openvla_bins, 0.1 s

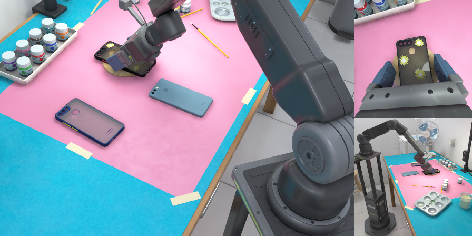R -135 -168 1141, -66 22 72, 46 -64 62, 89. Camera 768, 7 -67 -74

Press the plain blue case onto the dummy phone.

127 128 116 127 129 128 240
